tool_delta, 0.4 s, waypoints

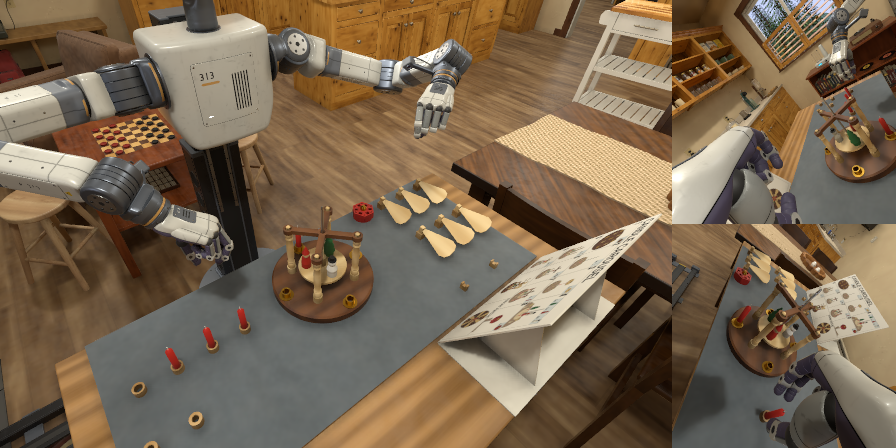R -248 561 508, 2 100 -7, 97 -1 24, 26, tips 15 26 125, 24 67 126, 6 68 125, -10 40 66, -22 39 60. L 205 455 796, -17 91 -37, 37 41 83, 18, tips 17 -24 107, 17 -70 108, 7 -44 74, -10 -40 66, -21 -39 59. Base. Camera 746, 1 68 74, 100 -2 0

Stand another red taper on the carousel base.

R383411570503493511501t500499500i500501499m500500500r500500500l500500500 L500500500500500500501t500500500i499500499m500500499r500500500l500500500
